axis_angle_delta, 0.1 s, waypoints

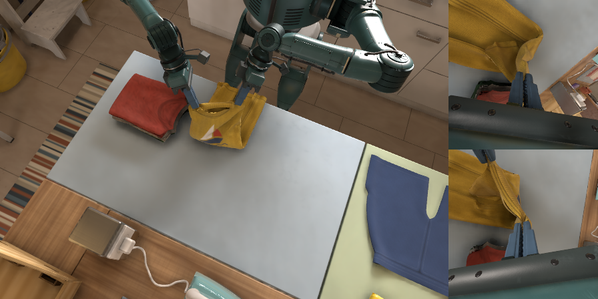R 518 -88 171, 23 48 -85, 82 38 44, 3. L 440 21 149, 51 -15 -85, 83 36 43, 4. Base. Camera 914 170 978, -35 -14 -93, -42 91 2

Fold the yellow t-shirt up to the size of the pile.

right position: -1.4 0.2 -1.7; rotation: 0.09 -0.45 -0.89 1.1; gripper: 0.0
left position: -0.7 0.6 -1.6; rotation: 0.10 -0.53 -0.84 1.2; gripper: 0.1
base: 0.0 0.0 0.0
